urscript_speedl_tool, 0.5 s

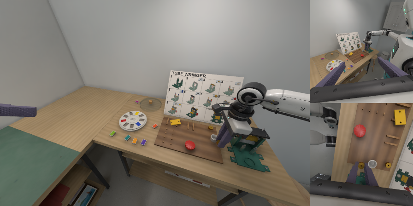R 302 424 282, 0 100 1, 23 -1 97, 23. L -277 148 134, 86 38 35, 45 -25 -85, 128. Base. Camera 489, 0 58 81, 100 0 0

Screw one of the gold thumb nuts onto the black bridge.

speedl(in_tool([-0.139, 0.051, -0.143, -0.01, 0.00, -0.67]), a=5) # right
rq_move(255) # right
speedl(in_tool([0.000, 0.000, 0.000, 0.00, 0.00, 0.00]), a=5) # left
rq_move(0) # left
set_base([0.000, 0.000, 0.000])
